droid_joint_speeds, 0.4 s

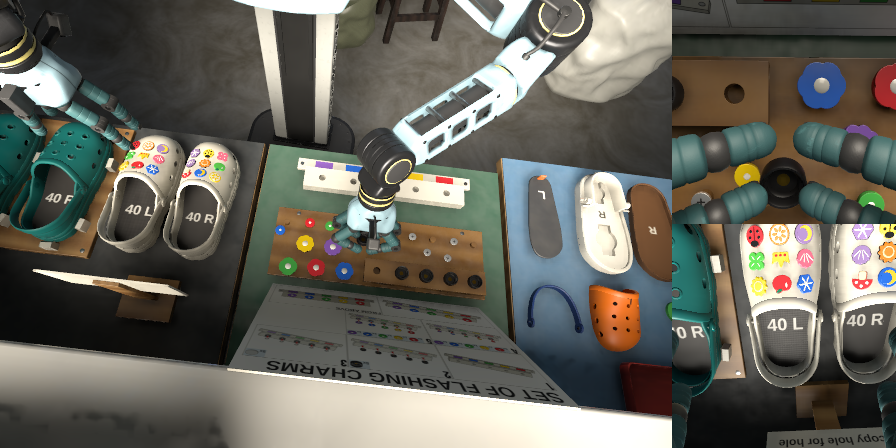R joints 106 51 -92 103 -78 97 142, 465 -211 240, 0 0 -100, 0 100 0, 112, tips 19 -66 131, 19 66 131, -19 66 131, -19 -66 131. L joints 82 59 -98 107 -116 66 -32, 527 252 62, 35 2 -94, 5 -100 0, 7, tips 19 12 107, 19 -11 107, -19 -16 109, -19 16 109. Torso joints 637. Base. Camera 735 189 710, -36 0 -93, -15 99 6

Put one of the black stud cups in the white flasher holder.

[0.01, 0.00, 0.00, 0.00, 0.01, 0.01, 0.00, 0.00, 0.000, 0.000, 0.000, 0.000, 0.000, 0.000, 0.000, 0.000, 0.000, 0.000, 0.000, 0.000, 0.04, -0.03, -0.13, 0.61, -0.24, 0.23, 0.63, 0.94, 0.000, 0.000, 0.000, 0.000, 0.000, 0.000, 0.000, 0.000, 0.000, 0.000, 0.000, 0.000, -0.004, 0.000, 0.000, 0.000]
